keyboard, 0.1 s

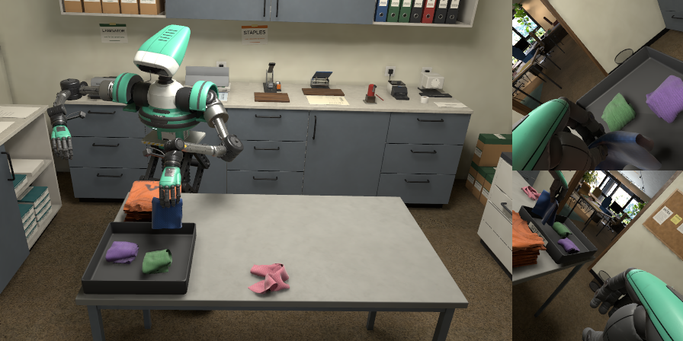R -780 795 1717, 13 95 -28, 42 -31 -85, 26, tips 15 26 125, 21 68 125, 4 68 125, -13 68 122, -28 70 110. L -309 837 1413, -1 99 -11, 1 11 99, 0, tips 16 -43 123, 23 -57 125, 5 -56 125, -13 -52 122, -28 -53 109. Base. Camera 1012, 1 44 90, 100 -3 0

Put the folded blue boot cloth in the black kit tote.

L> f8 w1 i1
